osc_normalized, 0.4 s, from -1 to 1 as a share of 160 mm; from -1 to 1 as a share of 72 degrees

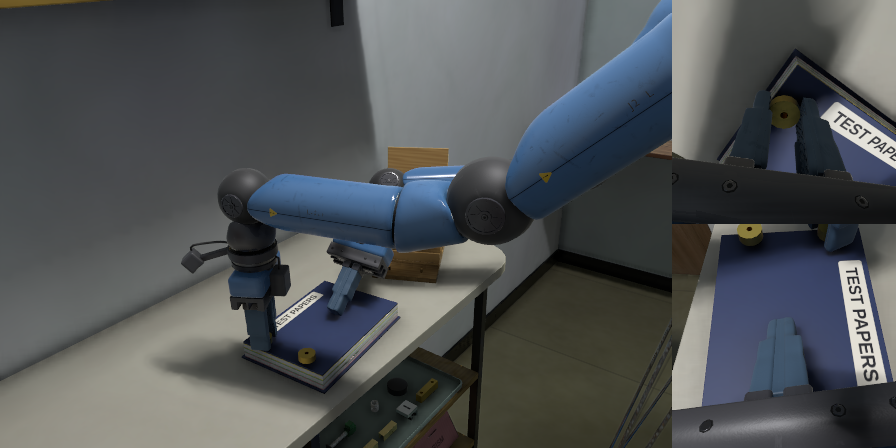R 584 105 849, 17 76 -62, 99 -13 11, 0. L 659 212 848, 0 0 -100, 20 -98 0, 24. Base. Camera 271 812 1336, 36 -84 -41, -93 -37 -5

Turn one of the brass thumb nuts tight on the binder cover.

[0.000, 0.000, 0.000, 0.000, 0.000, 0.000, 0.99, 0.000, 0.000, 0.000, 0.000, 0.000, -0.025, 0.17, 0.000, 0.000, 0.000]
